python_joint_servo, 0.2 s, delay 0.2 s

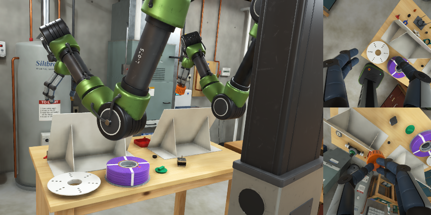R joints 2 15 127 -35 -96 -136, 563 -301 1275, 33 -6 -94, -47 85 -22, 4, tips 0 -15 144, 12 7 146, -12 5 146. L joints 19 14 121 45 -105 112, 555 300 1230, 33 5 -94, 39 -91 9, 84, tips 0 51 146, 12 -50 147, -12 -50 147. Torso joints 830. Base. Camera -395 636 1379, 75 -64 -17, -64 -77 7
right.servo_j([0.027, 0.270, 2.215, -0.619, -1.682, -2.368])
right.gripper.move(0.004)
right.move_thumb(0.000, -0.015, 0.144)
right.move_index(0.012, 0.007, 0.146)
right.move_middle(-0.012, 0.005, 0.146)
left.servo_j([0.335, 0.243, 2.120, 0.789, -1.834, 1.961])
left.gripper.move(0.084)
left.move_thumb(0.000, 0.051, 0.146)
left.move_index(0.012, -0.050, 0.147)
left.move_middle(-0.012, -0.050, 0.147)
torso.move(0.830)
base.move(0.000, 0.000, 0.000)

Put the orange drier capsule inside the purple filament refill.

right.servo_j([0.032, 0.273, 2.207, -0.614, -1.677, -2.367])
right.gripper.move(0.000)
right.move_thumb(0.000, -0.011, 0.143)
right.move_index(0.012, 0.001, 0.144)
right.move_middle(-0.012, 0.003, 0.145)
left.servo_j([0.328, 0.246, 2.115, 0.784, -1.831, 1.963])
left.move_thumb(0.000, 0.052, 0.146)
base.move(-0.048, 0.050, -0.020)
